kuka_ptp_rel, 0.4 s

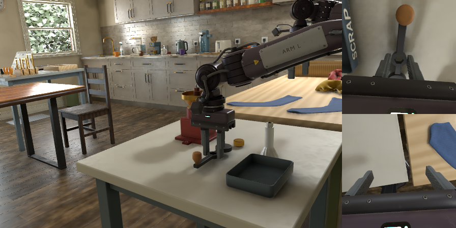R joints -4 -7 -1 106 -31 -104 30, 416 -153 996, 0 0 -100, 0 -100 0, 110. L joints 8 -1 7 67 8 -74 82, 474 269 827, 0 0 -100, 99 11 0, 33. Torso joints 945. Base. Camera 21 873 1127, 69 -68 -24, -71 -70 -6

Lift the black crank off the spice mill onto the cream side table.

L: PTP_REL {A1 1.24, A2 -0.10, A3 0.32, A4 -3.79, A5 -0.14, A6 2.46, A7 -0.01}
L: GRIP(50.0)
